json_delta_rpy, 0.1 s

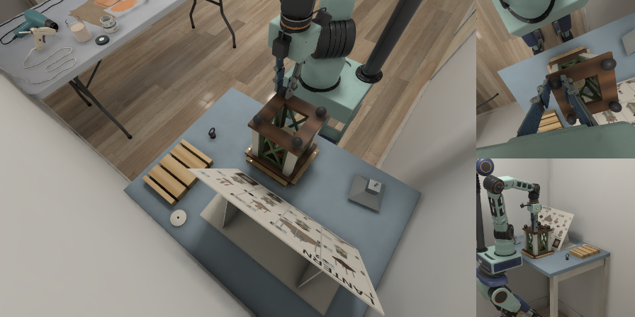R 260 -13 220, 0 0 -100, 11 99 0, 26. Base. Camera 692 203 698, -33 -33 -88, -63 78 -6

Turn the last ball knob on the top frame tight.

{"arm": {"position": {"x": 0.0, "y": 0.5, "z": 0.0}, "rotation": {"roll": 0.2, "pitch": 0.1, "yaw": -12.6}, "grip": 0.00}}
